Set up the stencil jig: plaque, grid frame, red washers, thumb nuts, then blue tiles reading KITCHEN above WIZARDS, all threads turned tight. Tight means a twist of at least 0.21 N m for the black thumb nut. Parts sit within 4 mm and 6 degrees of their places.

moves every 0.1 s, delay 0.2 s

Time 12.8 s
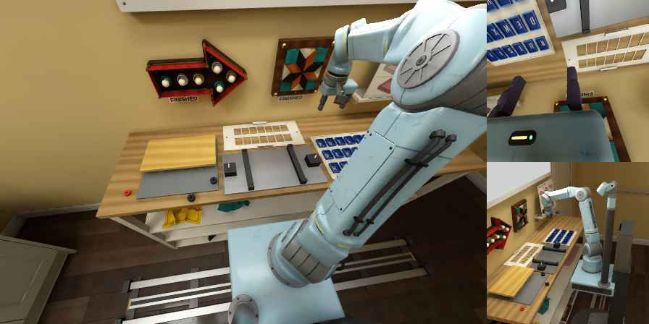C553 R573591380500600500401500486072e564523300

hold
B500495500
B500482500
B500467500
B500455500
B500453500
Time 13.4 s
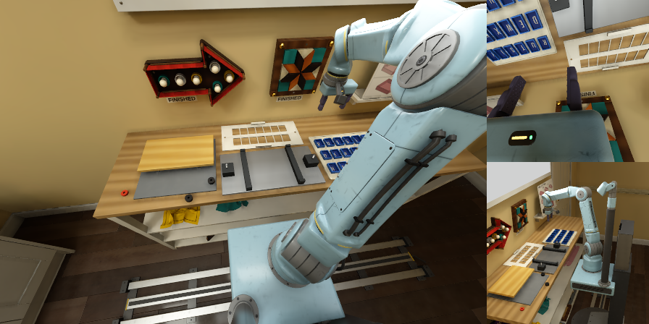C553 R573591380500600501401500486072e565523300

B500458500
B500470500
hold
hold
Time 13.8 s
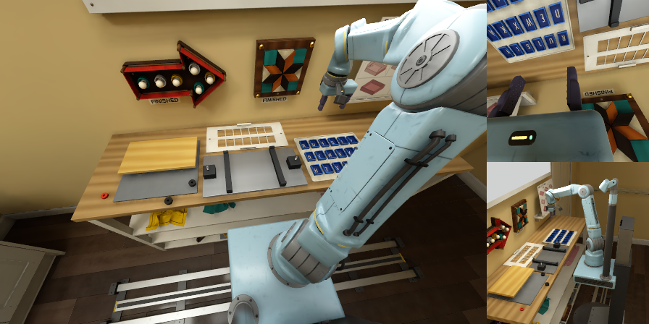C553 R573592380500600500401500486072e564523300

hold
hold
hold
hold
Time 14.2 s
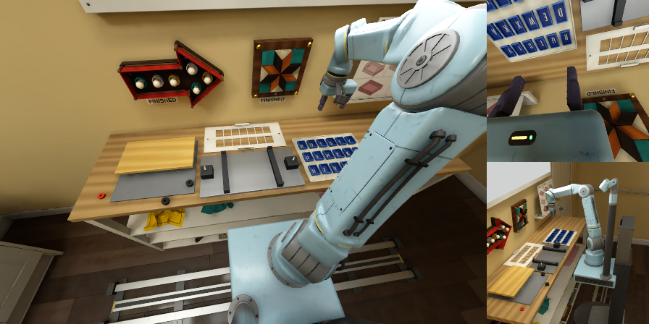C553 R573591380500600500401500486072e564523300

R488503497502497498473
R474507493505493496500
R460509489507489495500
R453512487508487494500
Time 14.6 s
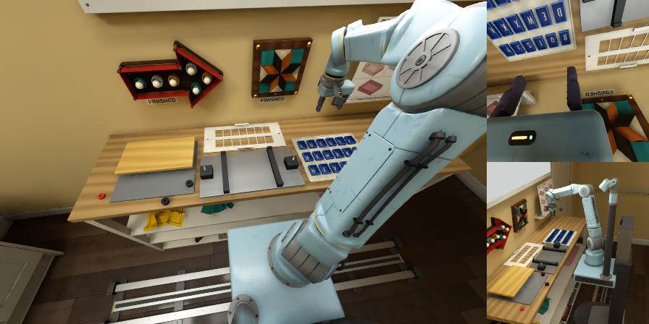C553 R569593379502600502401502483065e563522299

R450513486509486493500
R448512486510486493500
R448512486510486493500
R448513486509486492500
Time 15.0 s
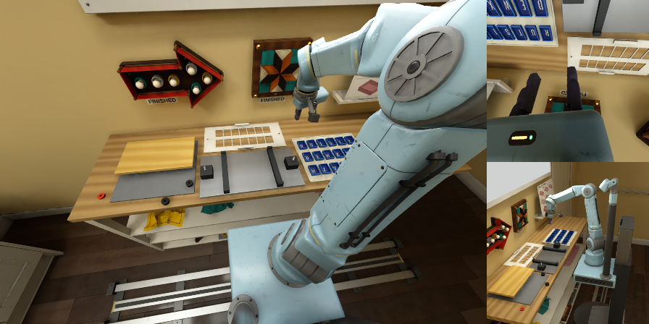C553 R549598373509598516407514465045e552519290

R449512486509486493500
R449512486509486493500
R448512486509486493500
R448512487509486493500
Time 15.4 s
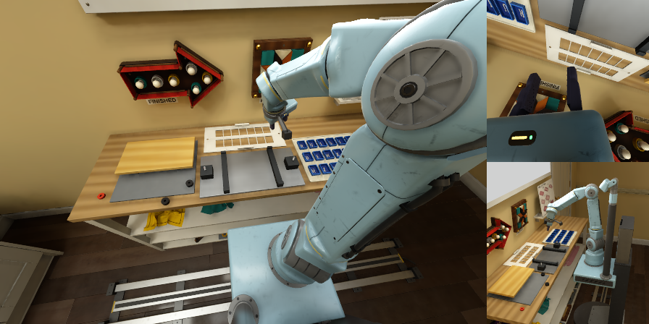C553 R526603367515593533419530450045e543517283

R448512487509486493500
R447513487509485493500
R448513487509486493500e493506531
R448512487509486493500e488509536
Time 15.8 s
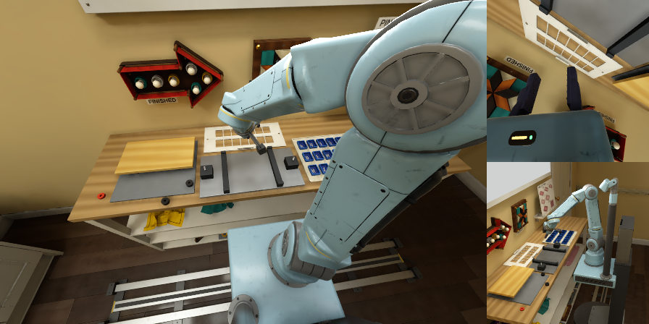C553 R504608361516586548435546439045e540517285

R447512487510486493500e480511537
R447512487510486493500e472514535
R446512486509486493500e465516531
R446512486509486493500e460518526
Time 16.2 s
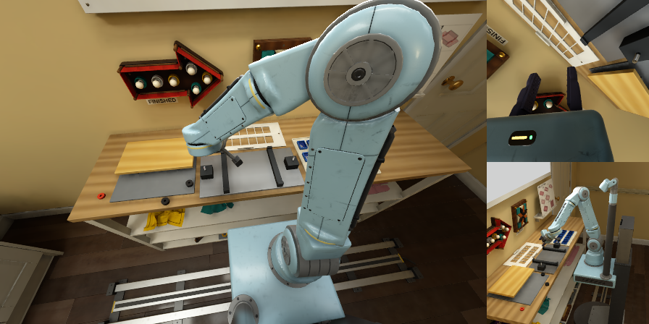C553 R478614354512575565457563435045e531523303

R447512486509485493500e457519520
R447512486509485493500e455520514
R445512485509485493500e452522509
R446512486509486493500
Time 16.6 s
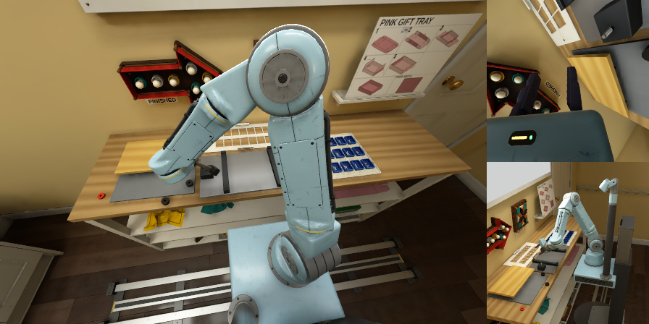C553 R458619348506566575476574437045e518529311

R443516487509486494500
R443521488509487494500
R449524492507490495500
R454527496505493497500
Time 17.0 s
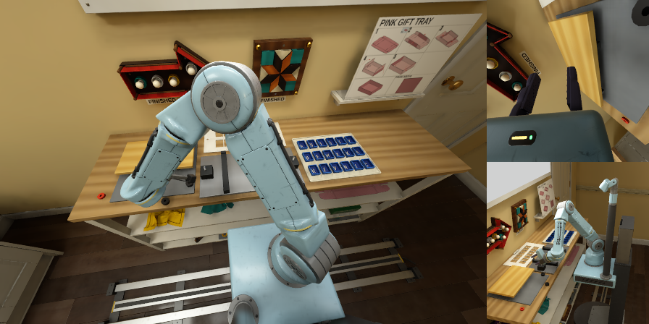C553 R434625342495556583496583444045e497539313

R461529501503496498500
R465530503502497499500e470534505
R473525504
R482519505500499500500
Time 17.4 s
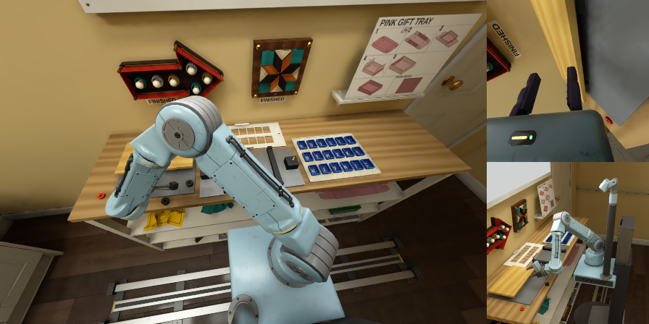C553 R413639341490550586506587451045e475557312

R492509503
hold
R500500500
hold
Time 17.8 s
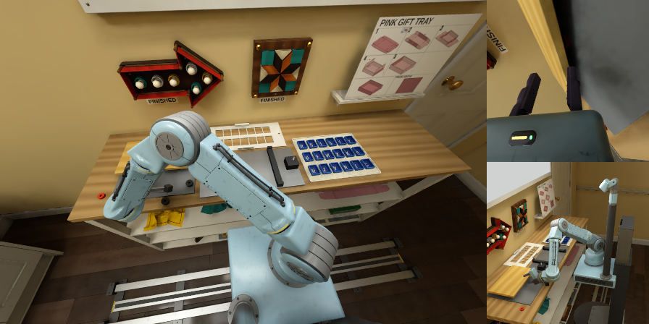C553 R408644342489550586506587451045e471562313

R500501501
R499505507502500501500
R498509513504500501500
R498511516
R498509516502500501500
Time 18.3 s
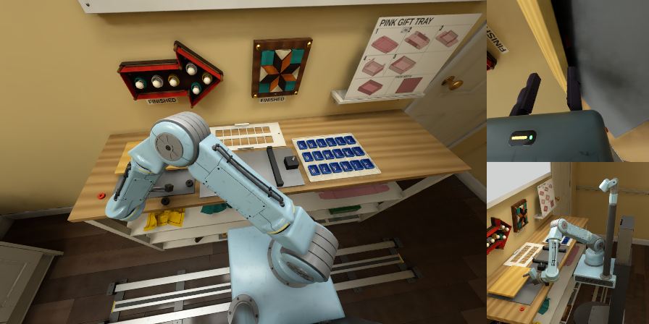C553 R407645344489548587506588452045e470563313

R498508515
R499506513501500500489
R499497509506500501500
R499489505512500502482
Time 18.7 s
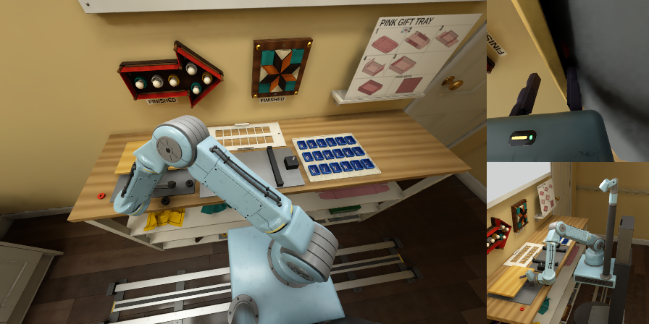C553 R407650351489545588505589455043e469568316

R499486502515500502500
R500486502516500502500
R500487502515500502500
R500490501513500501500
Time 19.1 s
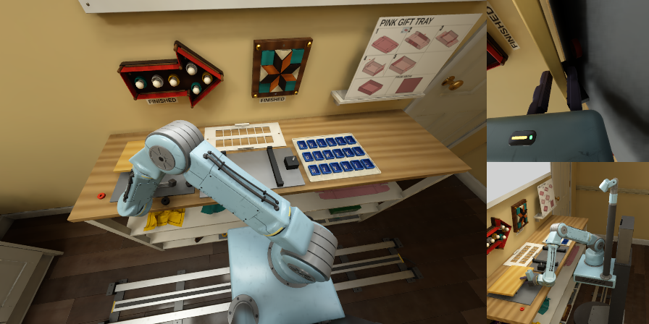C553 R406645353488526596502596474025e465568310

R500494501508500501500
hold
hold
R500500500500501500475
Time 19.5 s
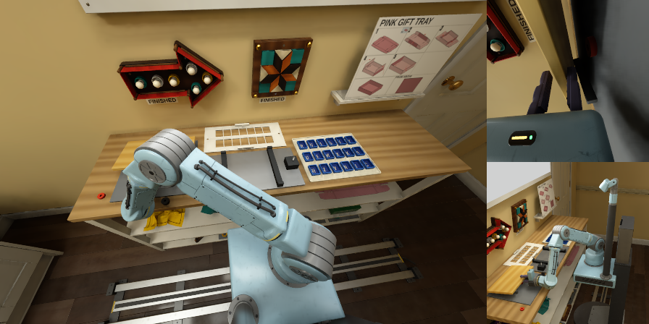C553 R406642353487514598501599486025e462570306

hold
R500500500500500500500
hold
hold
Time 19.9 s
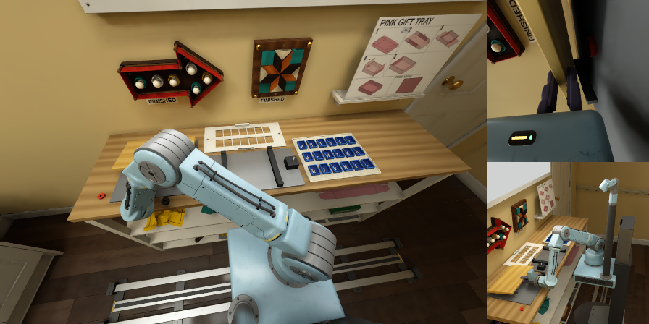C553 R406642353488514598501599486015e462570306

hold
R500497499
R500486498e506491502
R498475495
R492470483
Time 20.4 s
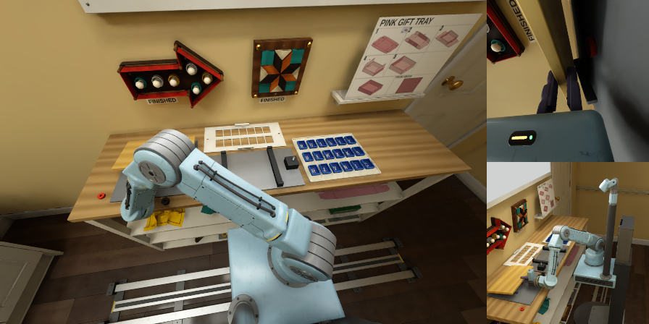C553 R406642353488515598501599485015e463568306

R484474467
R479483456503499500500
R478491454
R477496453503499501500
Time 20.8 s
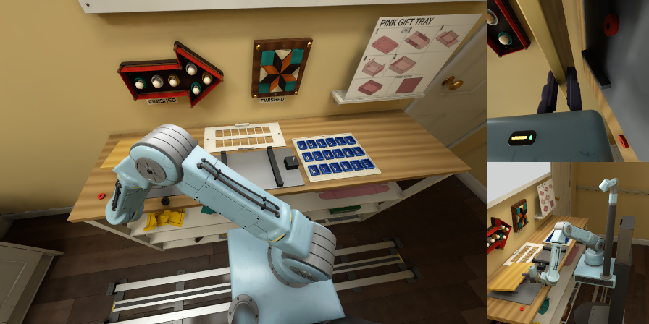C553 R402631343488516598501599484015e463563298

R479496456
R484497465502499500500e490509478
R488497475503498500500
R494498489
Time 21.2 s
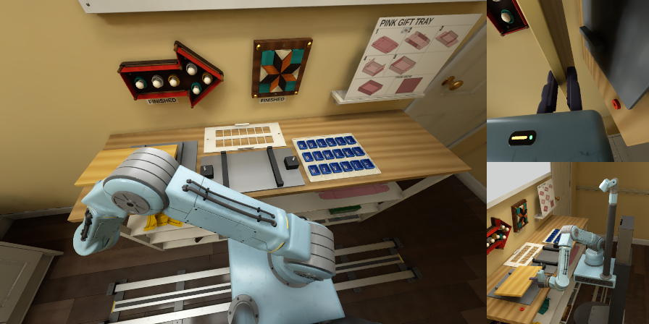C553 R394630326487514598501599486015e458566287

R498498496
hold
hold
hold
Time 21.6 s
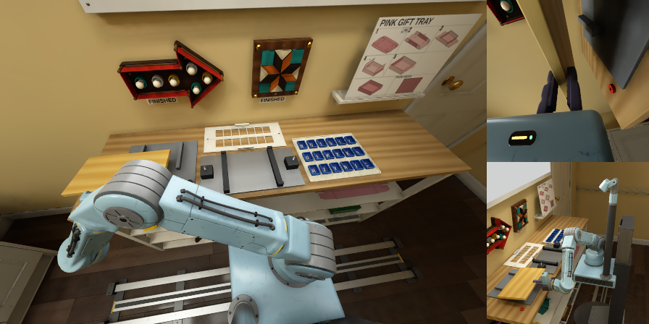C553 R390629319486513598501599487015e457568284

B500496500
B500489500
B500480500
B500472500
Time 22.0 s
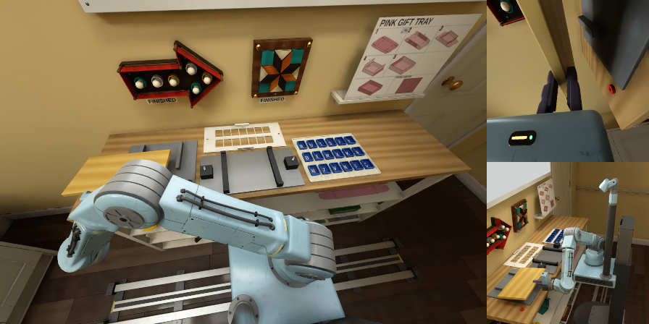C553 R390629319486513598502599487015e457567284

B500464500
B500456500
R502498500503501501500 B500450500
B500445501
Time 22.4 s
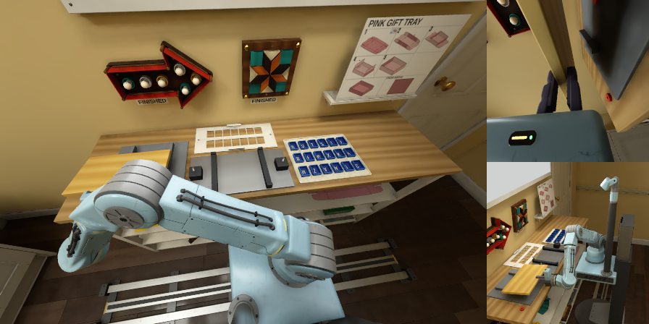C553 R390629319486513598501599487015e457567284

R500499499502500500500 B500440501
B500438500
R500499500 B500434500
B500432500
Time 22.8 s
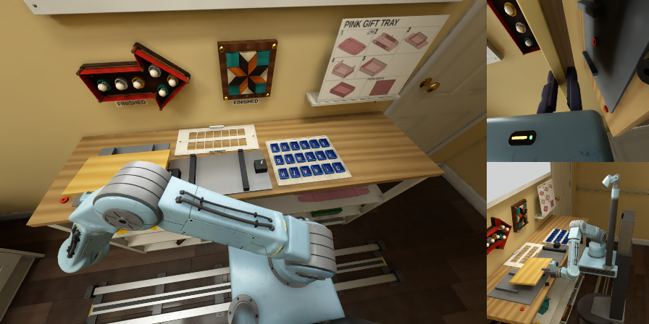C553 R390629319486513598501599487015e453568283

B500431500
R500498500 B500432500
B500434501
B500435501
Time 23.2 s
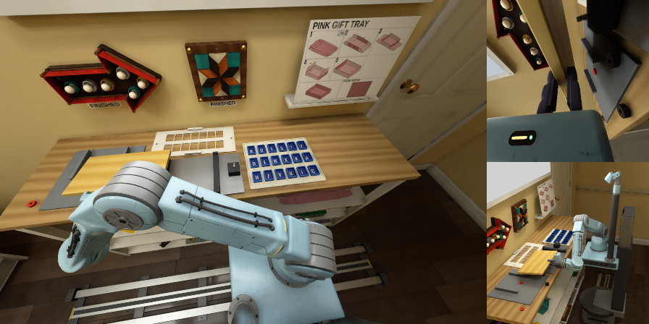C553 R390629319486513598501599487015e456568283

B500438500
B500442500
B500448500
B499454500
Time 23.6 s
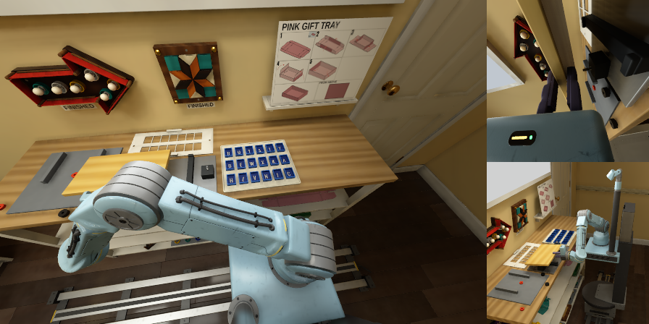C553 R390629319486513598501599487015e453568283

B499460500
B500469500
B501476500
B500485500
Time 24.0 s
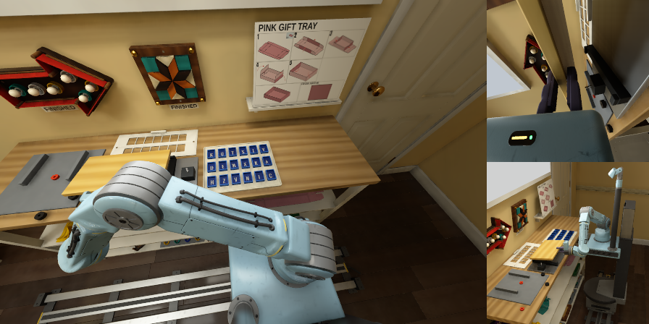C553 R390629319486513598501599487015e455568283

B499492501
hold
hold
hold
